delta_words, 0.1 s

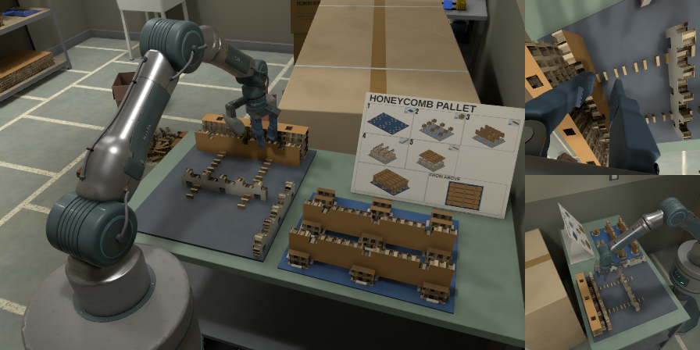R -37 749 1219, 8 100 5, -81 10 -58, 29. Base. Camera 872, -3 58 81, 100 5 0

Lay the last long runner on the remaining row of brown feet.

R left 20 away 23 ccw 10 B500500500
